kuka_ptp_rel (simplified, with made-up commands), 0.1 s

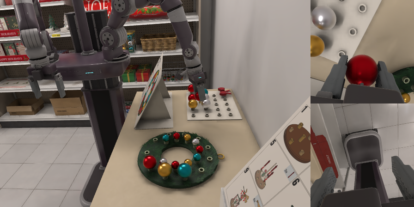R joints -29 6 32 106 0 37 29, 349 -28 262, 0 0 -100, 0 -100 0, 94. L joints 76 30 33 95 -1 10 31, 161 590 136, 5 19 -98, 96 28 10, 48. Torso joints 817. Base. Camera 1136 501 616, -88 -12 -46, -9 99 -8

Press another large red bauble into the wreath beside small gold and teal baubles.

L: PTP_REL {A1 -2.95, A2 1.14, A3 -0.73, A4 -1.68, A5 0.20, A6 1.45, A7 -0.17}
L: GRIP(38.2)
